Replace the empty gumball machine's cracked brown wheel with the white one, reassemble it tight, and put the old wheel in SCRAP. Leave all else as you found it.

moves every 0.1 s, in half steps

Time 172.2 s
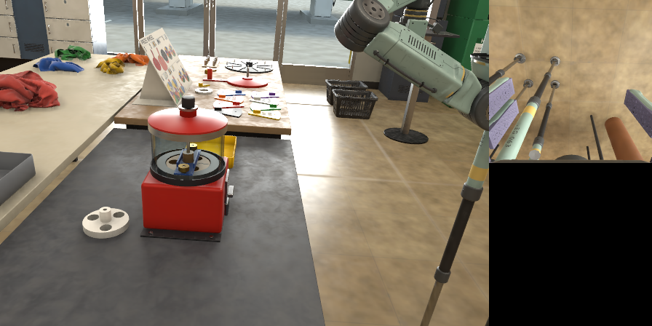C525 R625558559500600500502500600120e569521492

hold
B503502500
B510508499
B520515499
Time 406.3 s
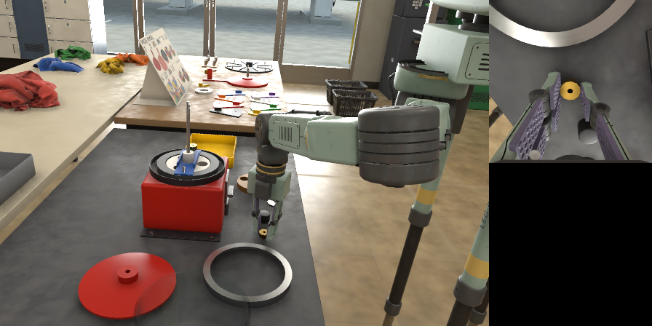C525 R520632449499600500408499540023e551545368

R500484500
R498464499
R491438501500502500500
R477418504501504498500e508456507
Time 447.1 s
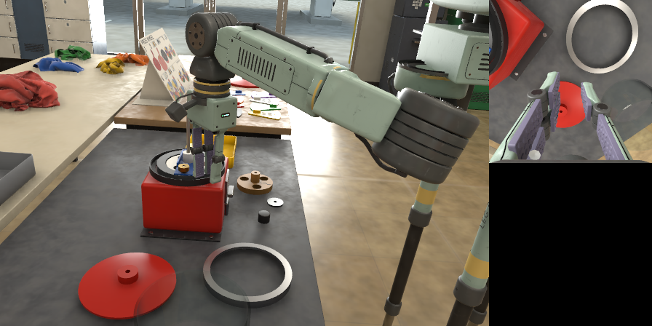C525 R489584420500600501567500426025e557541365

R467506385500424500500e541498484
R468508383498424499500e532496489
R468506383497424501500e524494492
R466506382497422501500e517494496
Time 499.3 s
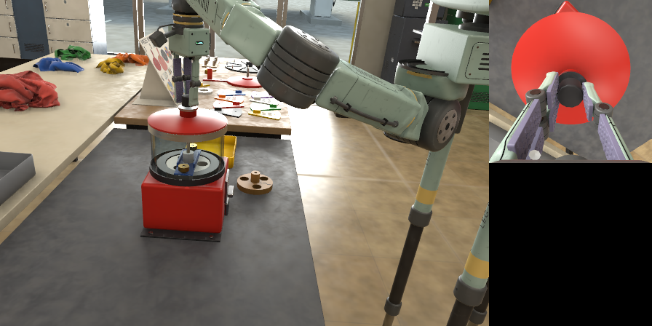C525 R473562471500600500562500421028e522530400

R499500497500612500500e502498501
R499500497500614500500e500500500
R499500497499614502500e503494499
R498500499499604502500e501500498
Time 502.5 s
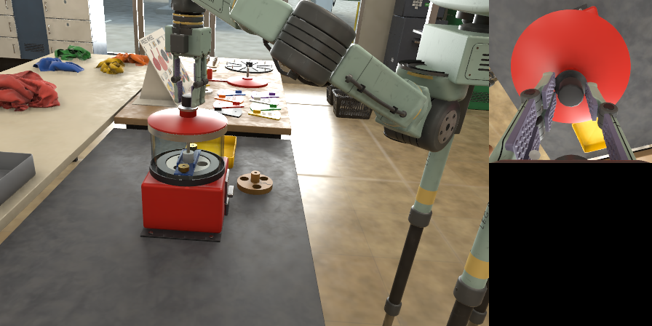C525 R473562471500600500408500538036e526521401

R500500500500434500500
R500500500500472500500
hold
hold
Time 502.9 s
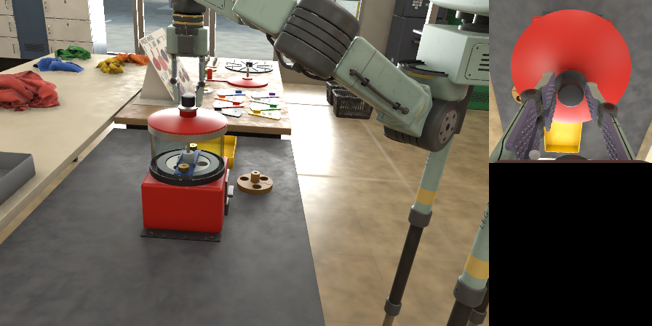C525 R473563471500600500400500499036e527519401

R500500500500502500483
R500500500500510500500
R500500500500546500500
R500500500502586501500e487526495
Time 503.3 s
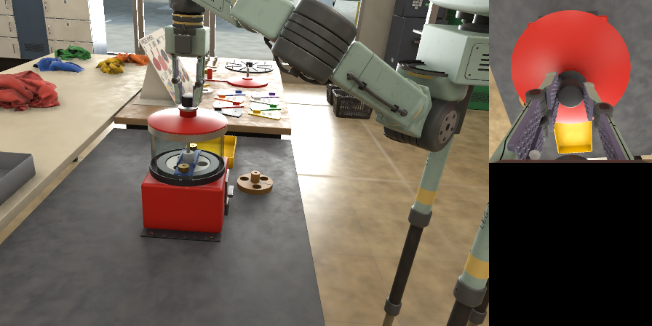C525 R473563471500600500402500520029e527520401

R500500500500608500500
R502500501500614500500
R502500501500612500500e483534500
R502500501500614500500
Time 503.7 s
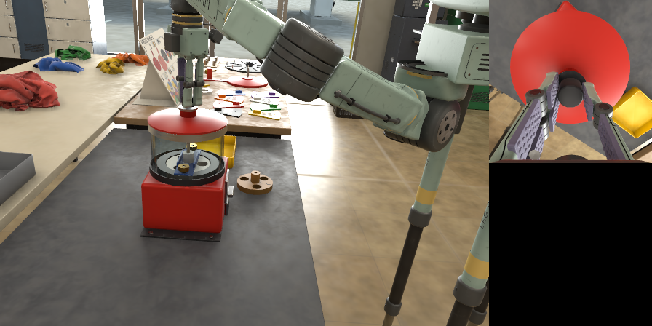C525 R473563471500600500439500579028e523527400

R502500501500612500500e487528499
R503500499500612500500e498504499
R503500499500614500500e501500498
R503500499500612500500e498506499
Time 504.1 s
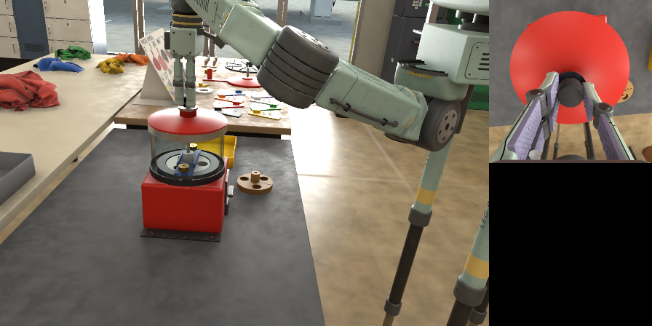C525 R473563471500600500515500599028e522530400

R503500499500612500500e503498499
R503500499500612500500e500502500
R503500497500612500500e501498498
R501500496500612500500e501498498
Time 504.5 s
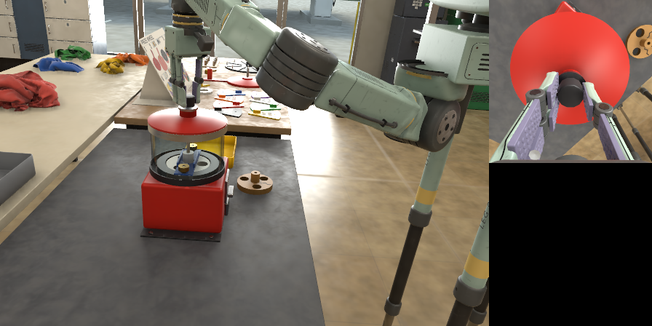C525 R473563471500600500587500550028e522530400

R501500496500614500500e501500498
R501500496500614500500e503496499
R501500496500612500500e500502500
R500500496500612500500e500500500
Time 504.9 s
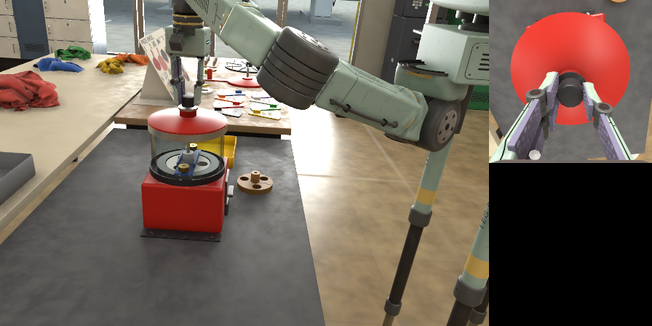C525 R473563472500600501596500471028e522530400

R500500496499612502500e501500498
R500500496499614502500e498504499
R499500497499610502500e503496499
R499500497499612502500e503496499
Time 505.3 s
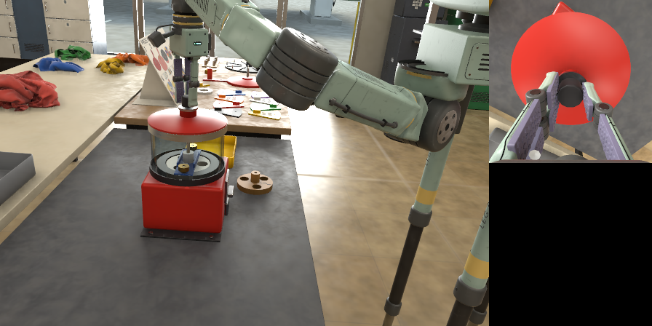C525 R473563471500600500546500411028e521530400

R497500497499614502500e503496497
R497500497499614502500e503496499
R497500497499612502500e498506499
R498500499500604500500
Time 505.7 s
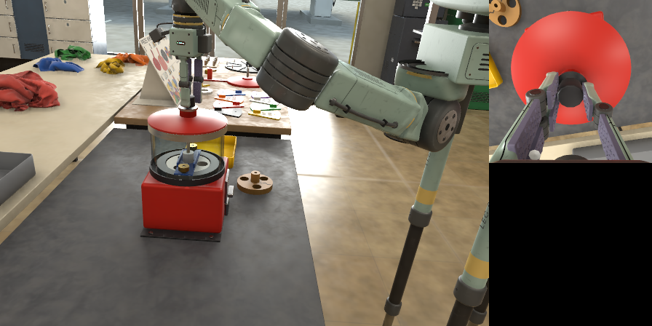C525 R473563471500600500466500406028e521531400

R498500499500564500500
R498500499500516500510e501500498
R498500499500458500508
R498500499500414500500e512476496
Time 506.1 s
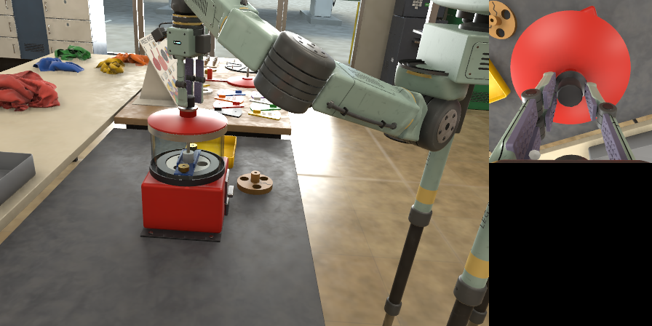C525 R473563471500600500468500405036e521532401

R500500500500390500500
R500498500500388500500e516470498
R500500500500386500500e518466498
R500500500500388500500
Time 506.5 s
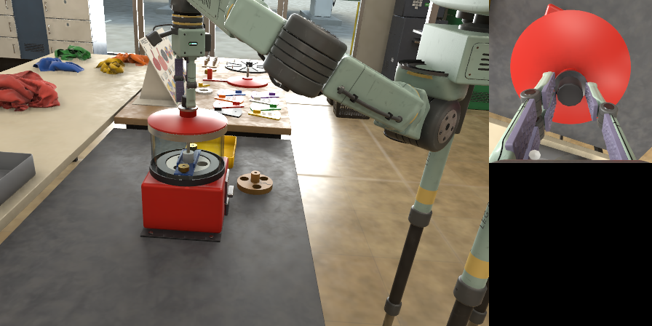C525 R473563471500600500547500412036e524526400

R500500500500388500500e519464501
R500500500500390500500e513478501
R500500500500388500500e504492500
R500500500500386500500e498506499
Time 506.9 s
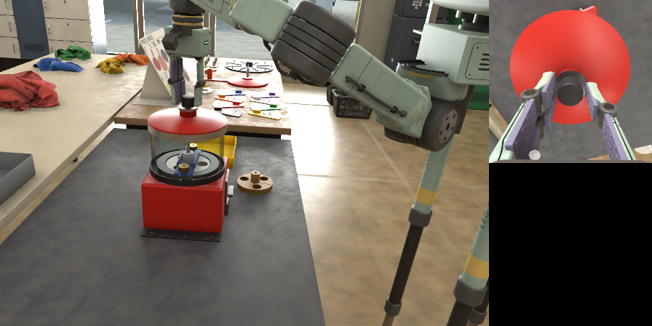C525 R473563471500600500593500462036e526521400

R500500500500388500500
R500500500500388500500e498504499
R500498500500388500500e498504499
R500500500500386500500
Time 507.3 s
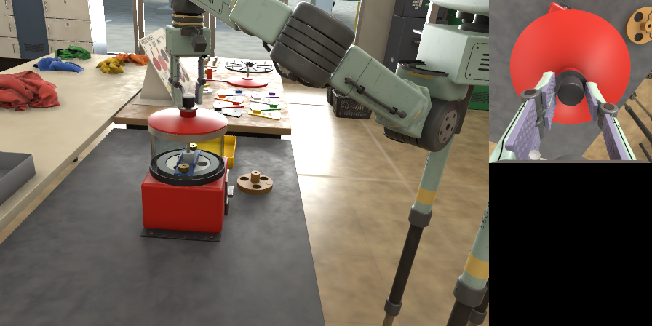C525 R473563471500600500587500550036e526522400

R500500500500388500500e500498500
R500500500500388500500
R500502500500388500500e496508499
R500500500500388500500
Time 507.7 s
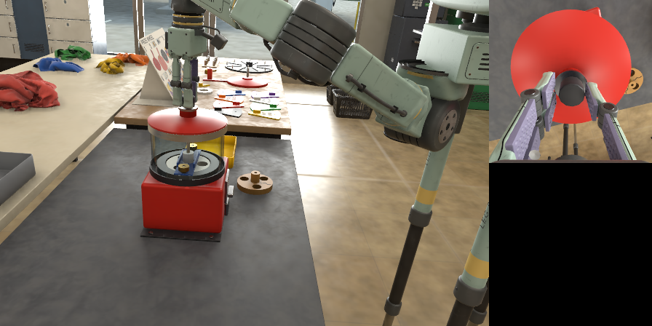C525 R473563471500600500524500597036e526521400

R500500500500386500500e498506499
R500498500500388500500
R500500500501386498500e496506499
R500500500500388500500
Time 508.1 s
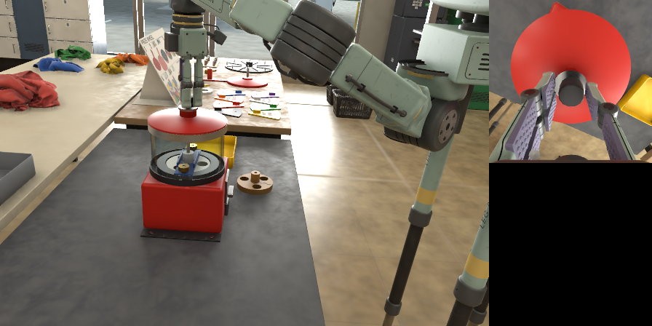C525 R473563471500600500446500584036e526521401

R500502500500388500500e496508499
R500500500500388500500
R500500500502388501500e501502498
R500498500500394500500e501500498
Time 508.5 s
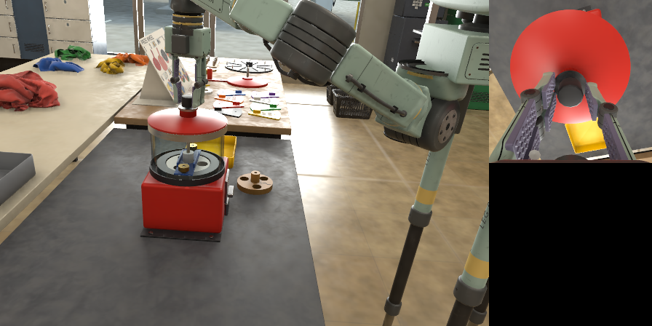C525 R473563471500600500402500520036e526521400

R500500500500432500500
R500500500500474500500
hold
R500500500500500500500
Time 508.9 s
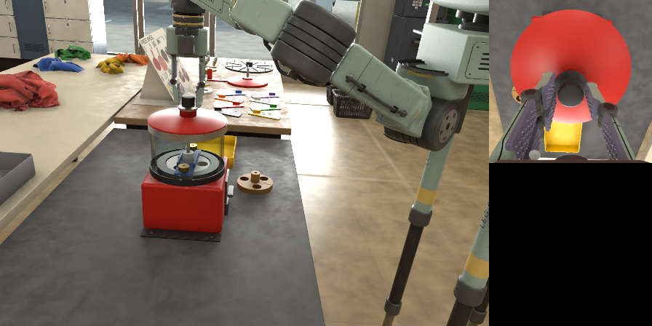C525 R473563471500600500400500500036e526521400

R500500500500500500483
hold
R500500500500510500500
R500500500500548500500
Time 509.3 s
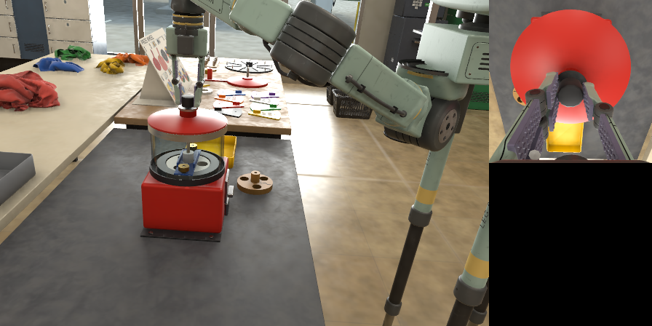C525 R473563471500600500400500506029e526521400

R500500500500586500500
R500500500500606500500e485530501
R500500500500614500500
R500500500500612500500
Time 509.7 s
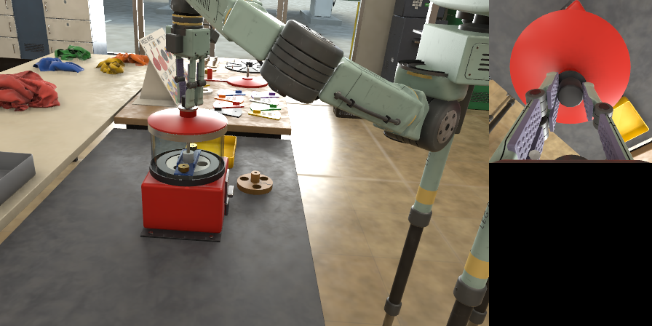C525 R473563471500600500431500572028e523528400

R502500501500612500500e489524500
R502500501500614500500e503496499
R503500499500614500500
R503500499500612500500e501500498
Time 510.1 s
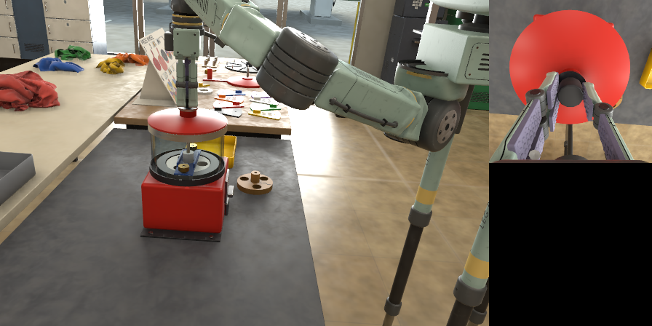C525 R473563471500600500505500600028e522530400

R503500499500614500500e503496499
R503500499500614500500
R501500498500612500500e503498499
R501500498500610500500e503496497
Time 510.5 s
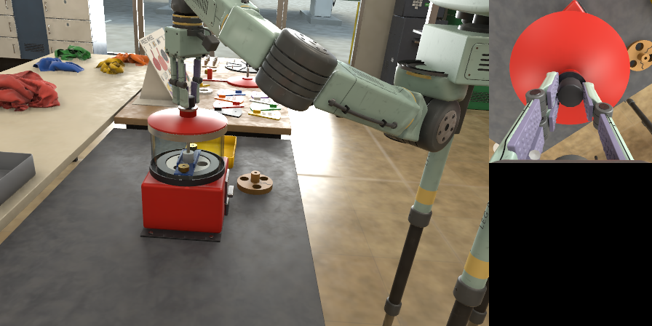C525 R473563471500600500575500566028e521531401

R501500498500612500500e505492498
R501500498500614500500e503496499
R501500496500614500500
R501500496500614500500e501498498
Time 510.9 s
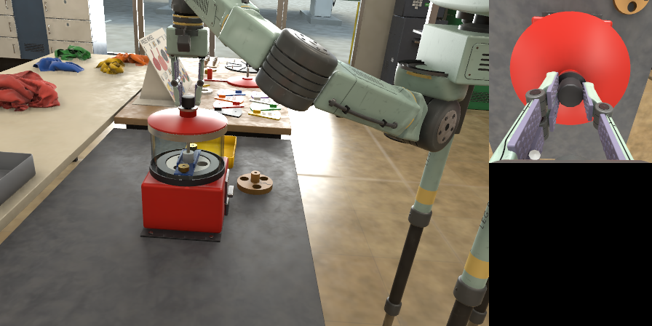C525 R473563471500600500600500490028e521531400

R499500497500612500500e503496499
R499500497500612500500e500502500
R499500497500612500500e503498499
R499500497500612500500e501502496
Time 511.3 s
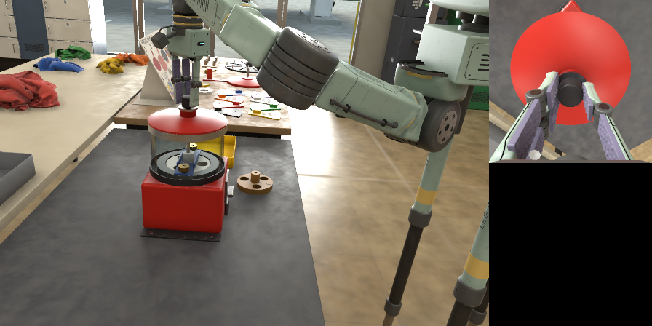C525 R473563471500600500570500428028e522530400

R499500497499612502500e501500498
R499500497499614502500e501500498
R499500497500612500500e501500498
R499500497500614500500e503494499
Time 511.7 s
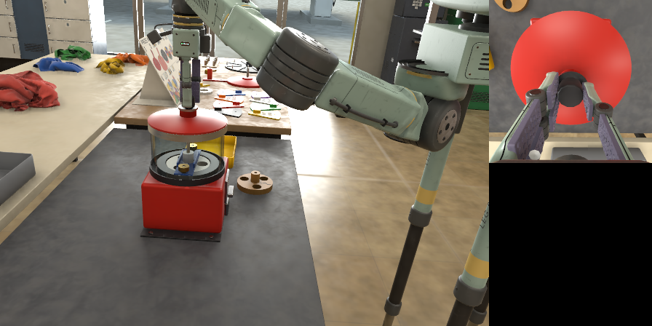C525 R473563471500600500486500401028e522530400

R498500499500604500500e500500500
R498500499500566500500
R498500499500518500510
R498500499500460500508e507488498
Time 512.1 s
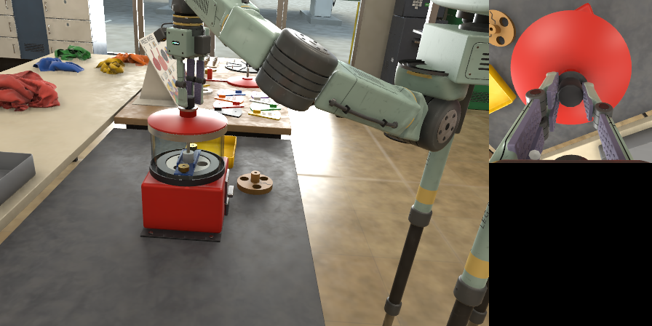C525 R473563471500600500450500413028e521531400

R498500499500412500500
R500500500500390500500e516470498
R500500500500388500500
R500500500500386500500e520464499
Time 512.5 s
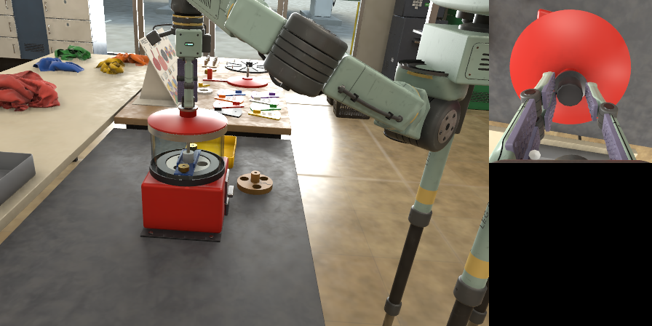C525 R473563471500600500518500402036e524525400

R500500500500388500500
R500498500500386500500e509484499
R500498500500388500500
R500500500500386500500e499506497
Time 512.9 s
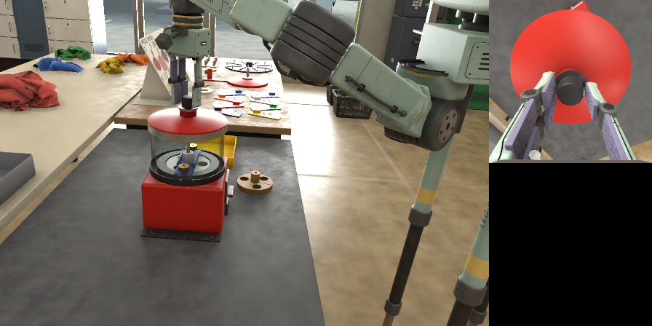C525 R473563471500600500583500444036e526521400

R500500500500386500500
R500502500500390500500e496508499
R500500500500390500500
R502500501500386500500e500502500
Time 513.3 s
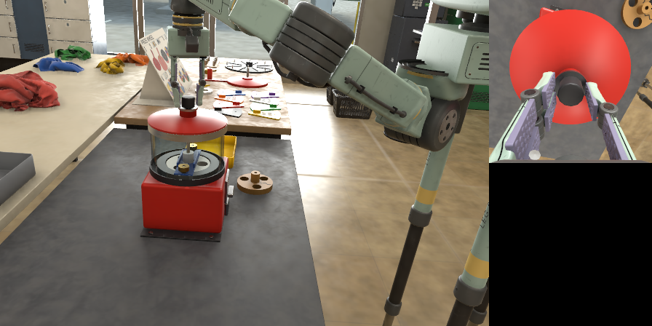C525 R473563471500600500598500522036e526522400

R500498500500388500500
R500500500500388500500e498504499
R500500500500386500500e498504499
R500502500500388500500
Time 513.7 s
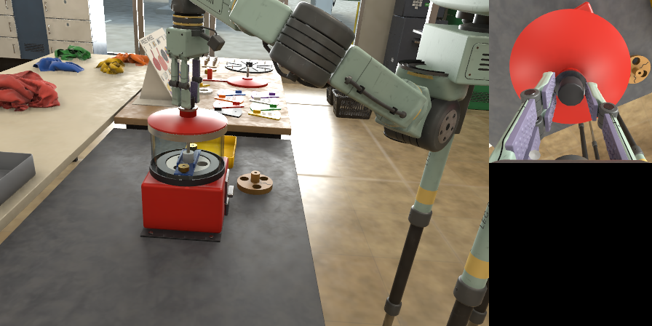C525 R473563471500600500542500591036e526522400

R500500500500388500500e500500500
R500498500500388500500
R500500500500386500500e496508499
R500500500500386500500
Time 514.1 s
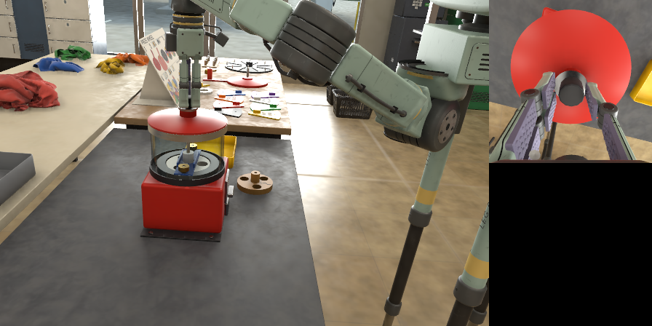C525 R473563471500600500474500597036e526521401

R500502500502388501500e499504497
R500500500500388500500
R500500500500386500500e496508499
R500498500500388500500
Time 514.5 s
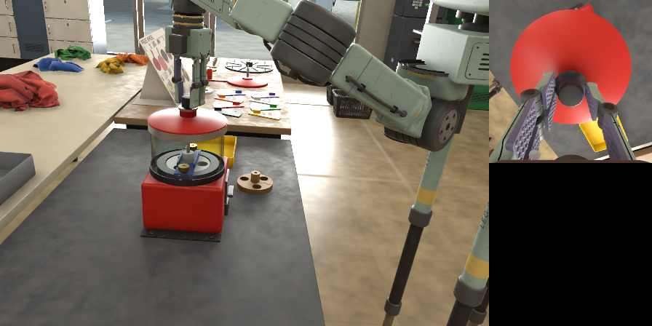C525 R473563471500600500408500538036e526521400

R500500500500396500464
R500500500500434500500
hold
hold
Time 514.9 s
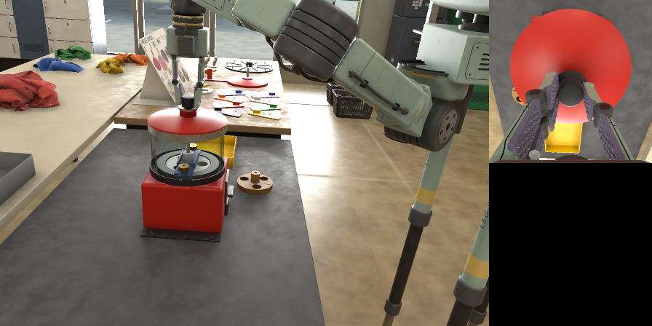C525 R473563471500600500400500500029e527519401

R500500500500502500500
hold
R500500500500502500500
hold
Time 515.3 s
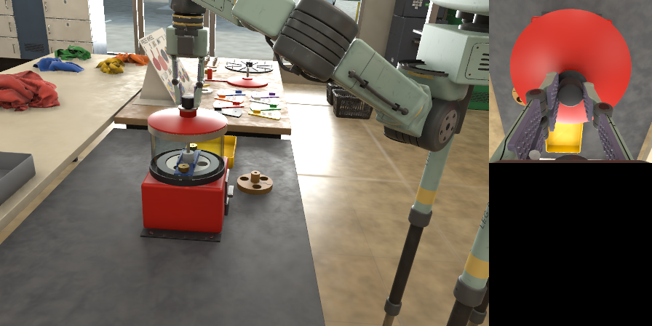C525 R473563471500600500400500501028e527519401

hold
R500500500500546500500
R500500500500590500500e490526494
R500500500500610500500
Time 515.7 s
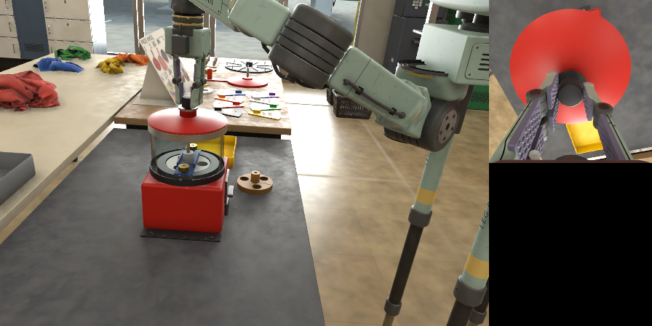C525 R473563471500600500408500540028e526522400

R500500500500612500500
R500500500500614500500e484536498
R501500498500612500500
R501500498500612500500e489526500
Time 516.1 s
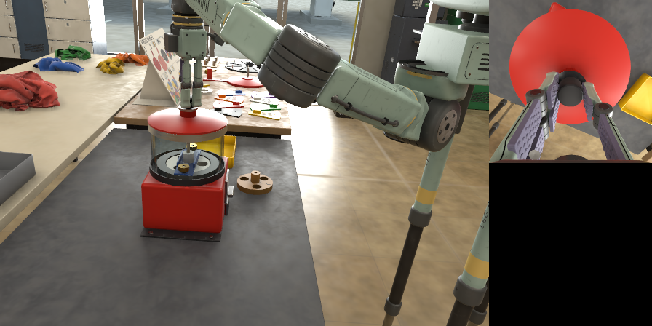C525 R473563471500600500456500590028e522529400

R501500498500614500500e500502500
R501500498500614500500e503496499
R501500498500612500500e498504499
R501500498500614500500e501498498
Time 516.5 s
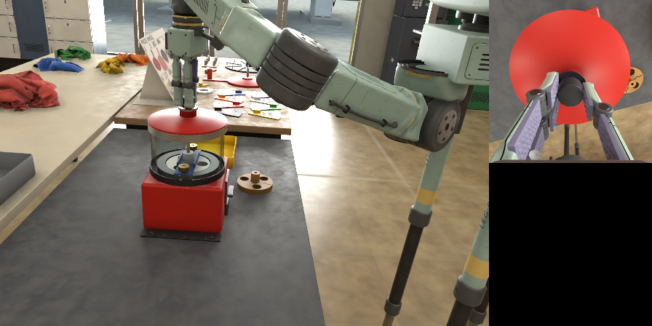C525 R473563471500600500544500590028e521531400

R501500498500612500500e500500500
R501500498500614500500e505492498
R501500498500610500500e503498499
R501500498500610500500e498504499
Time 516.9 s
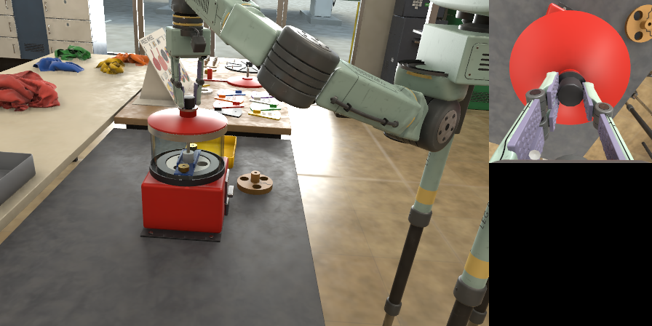C525 R473563471500600500592500539028e522530400

R501500498500612500500e501500498
R501500498500612500500e498504499
R501500498500610500500e503498497
R499500497500612500500e503496499
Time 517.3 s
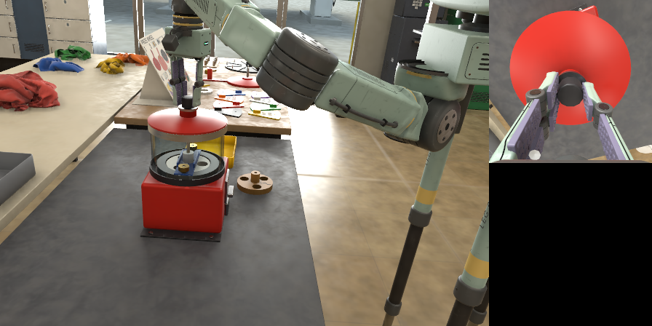C525 R473563471500600500588500453028e522530400

R499500497500612500500e498506499
R499500497500614500500e501502498
R499500497500614500500e501502498
R499500497500614500500e503496499
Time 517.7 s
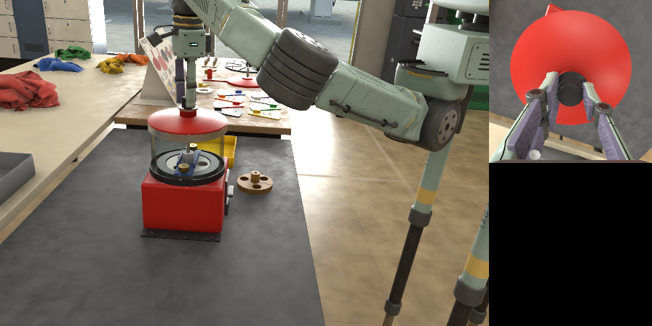C525 R473563471500600500527500404028e522531400

R500500500500616500500e503496499
R500500500500614500500e498506499
R500500500500608500500
R500500500500574500500
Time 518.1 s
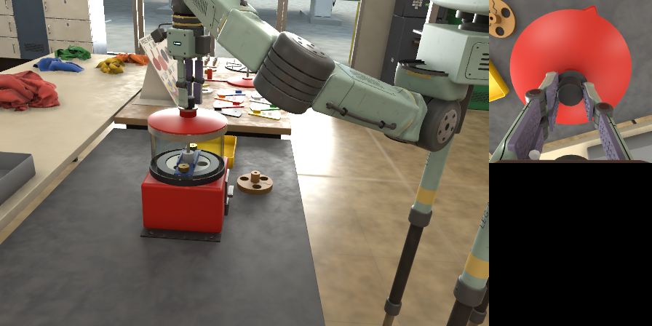C525 R473563471500600500461500408029e521532401

R501500498502532501500e499506497
hold
hold
R501500498500502500512
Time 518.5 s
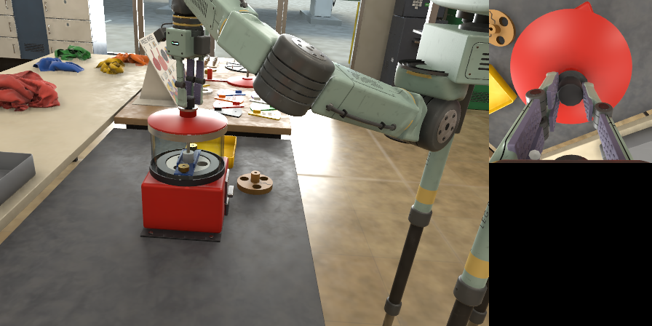C525 R473563471500600500449500414028e521533400

R501498498
hold
R500496500
R499484502
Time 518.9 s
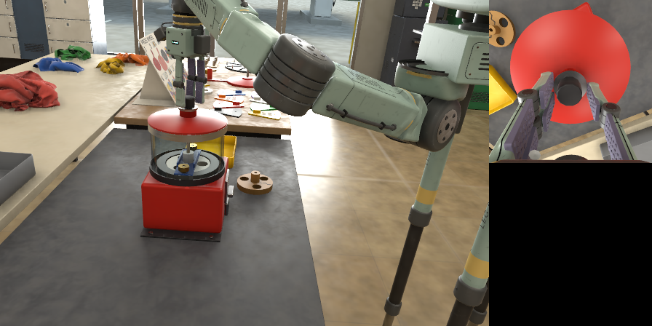C525 R473563471500600500449500414040e521533400

R501468503500500500506
R503458503
R507454509498498499500e502472518
R518466531499492497500e499470525
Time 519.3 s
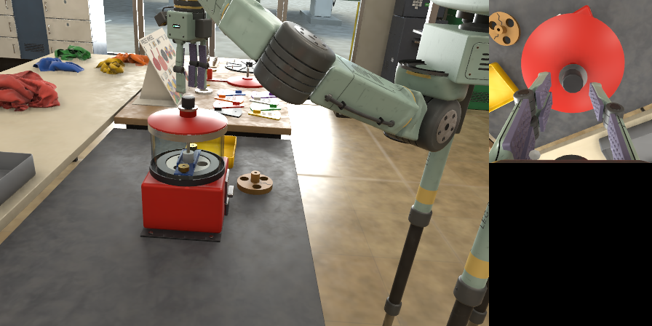C525 R474554472500600500450500413046e521529403

R532482555499480497500e493474534
R542496574498458495500e490474543
R549504583497438490500e489472550
R547514578498424489500e492476544
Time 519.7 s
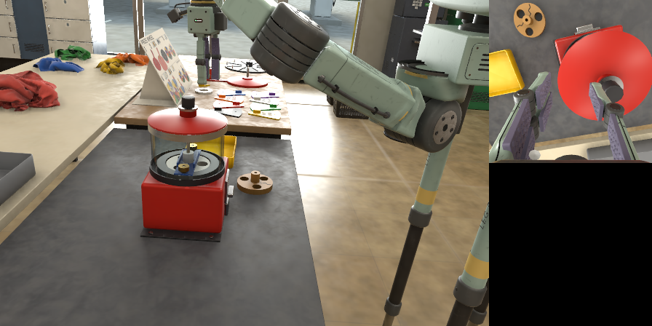C525 R483553488505600499481500402046e519523411

R541524565499420487500e495484530
R533530553501420485500e498490516
R528532549505420487500e498500506
R526536549507416488500e488524498
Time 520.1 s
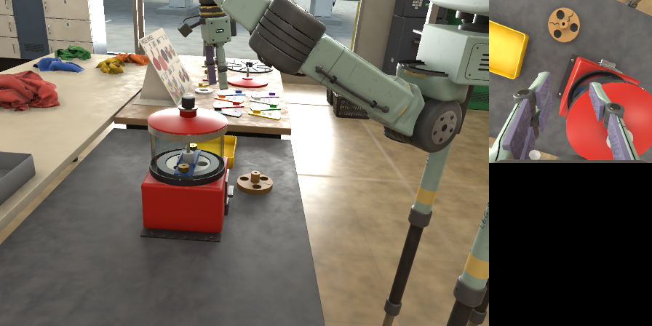C525 R490559499513599506538500408046e518520416

R525540546507416488500e487534491
R524542544509418488500e487542484
R523542541510420491500
R524546539511418494500e496538473
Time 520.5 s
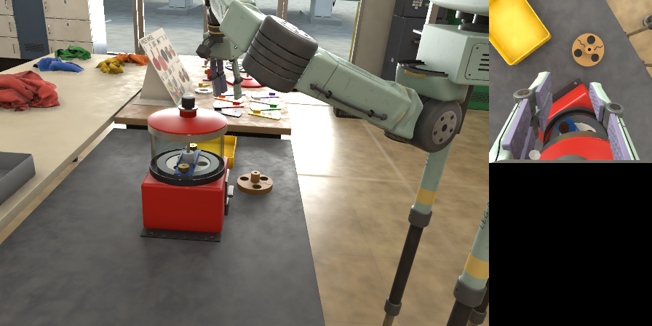C525 R495568508513597519583500444046e516528413

R522546536513418494500e501530470
R525546535515418495500e510512469
R529546530514418497500e517492472
R532546527513420499500e511504478
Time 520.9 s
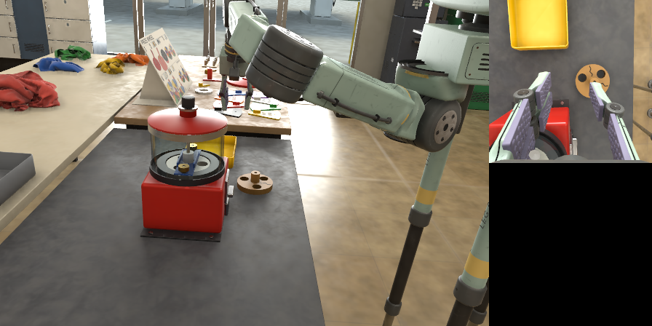C525 R501578515499595533600501500046e517530408

R534548524513418501500e506504485
R535548516514420503500e502504494
R539546511513420505500e493506506
R544544504513418505500e487504523
